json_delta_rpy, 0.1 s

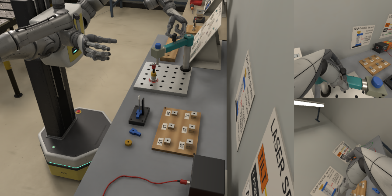R 493 -406 1187, 99 13 -3, 13 -99 8, 104, tips 9 -10 133, 25 112 135, 7 113 135, -11 113 131. L 691 -61 1086, -8 -55 -83, -99 16 0, 7, tips 17 -33 122, 19 -65 124, 7 -49 68, -11 -46 60. Base. Camera 844 -1266 1621, -19 78 -60, 97 24 0

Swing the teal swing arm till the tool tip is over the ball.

{"left": {"position": {"x": -1.9, "y": 2.2, "z": 0.0}, "rotation": {"roll": 0.2, "pitch": 0.1, "yaw": -1.8}, "grip": 0.00}}
